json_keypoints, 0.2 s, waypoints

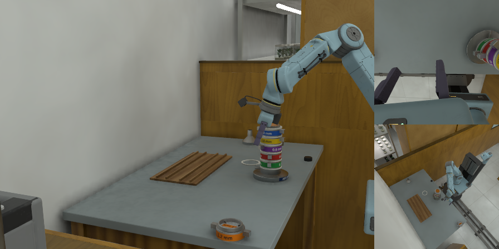R 518 211 195, 33 5 -94, 18 -98 0, 72. Base. Camera 182 1540 505, 40 -90 -19, -91 -40 -2
{"arm": {"points": [478.2, 204.9, 308.2, 509.7, 256.6, 194.9, 525.9, 166.4, 195.3]}, "base": [0.0, 0.0, 0.000]}

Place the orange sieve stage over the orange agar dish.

{"arm": {"points": [479.5, 248.9, 286.6, 506.6, 303.7, 173.6, 530.6, 215.3, 173.7]}, "base": [0.0, 0.1, 0.000]}
